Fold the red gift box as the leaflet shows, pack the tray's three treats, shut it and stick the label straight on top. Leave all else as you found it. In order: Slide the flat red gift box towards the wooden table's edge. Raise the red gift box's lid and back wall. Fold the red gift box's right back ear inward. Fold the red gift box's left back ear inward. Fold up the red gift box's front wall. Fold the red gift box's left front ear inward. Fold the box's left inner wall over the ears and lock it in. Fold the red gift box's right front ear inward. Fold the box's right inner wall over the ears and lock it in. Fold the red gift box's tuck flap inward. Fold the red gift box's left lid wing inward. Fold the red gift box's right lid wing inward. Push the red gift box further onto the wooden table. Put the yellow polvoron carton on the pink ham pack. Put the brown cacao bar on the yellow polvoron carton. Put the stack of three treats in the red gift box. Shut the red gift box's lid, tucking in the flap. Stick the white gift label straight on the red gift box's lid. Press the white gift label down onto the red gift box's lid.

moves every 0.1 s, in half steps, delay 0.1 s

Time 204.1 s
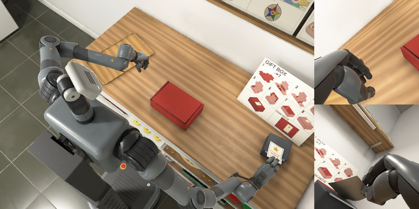C561 R628822352572534560526406522000t516541622i524552624m506552623r486543557e522775298 L467811482491599489436486425016t517470623i525437625m506437624r486437621e366741463

R414462537507502485500
R407472545503504490500
R406478549499504492500
R408484550498504493500e445510475
R409488552500502494500i499482491m500487492
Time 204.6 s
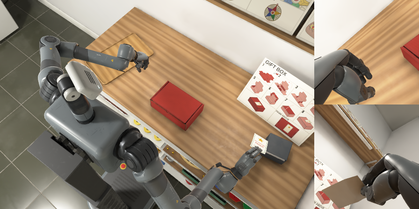C561 R605812362578522558514402517000t516541622i524552624m506552623r486543557e507777285 L467812482491599489436486424016t517470623i525437625m506437624r486437621e366741463

R409490552498502496500
R409490552497504497500
R409492554498504496500
R411494556498502496500e456518505
R413496560497502497500e461516509
